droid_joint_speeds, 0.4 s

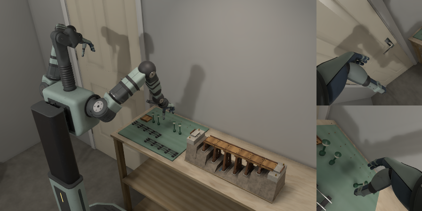R joints 129 22 9 109 13 17 -15, 544 -261 979, 0 0 -100, 100 -6 0, 72, tips 13 -3 105, 20 82 105, 5 82 106, -8 34 56. L joints 161 -14 -54 100 -58 -28 6, 482 327 1309, 0 0 -100, -100 0 0, 81, tips 13 10 103, 18 -89 104, 3 -89 105, -11 -90 102. Torso joints 825. Base. Camera -821 -1270 2092, 67 53 -52, 59 -80 -6

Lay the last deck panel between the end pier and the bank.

[-0.30, -0.57, 0.43, -0.23, 0.40, 0.02, 0.62, 0.10, 0.000, 0.000, 0.000, 0.000, 0.000, 0.000, 0.000, 0.000, 0.000, 0.000, 0.000, 0.000, 0.00, 0.00, 0.00, 0.00, 0.00, 0.00, 0.00, 0.00, 0.000, 0.000, 0.000, 0.000, 0.000, 0.000, 0.000, 0.000, 0.000, 0.000, 0.000, 0.000, 0.000, 0.000, 0.000, 0.000]
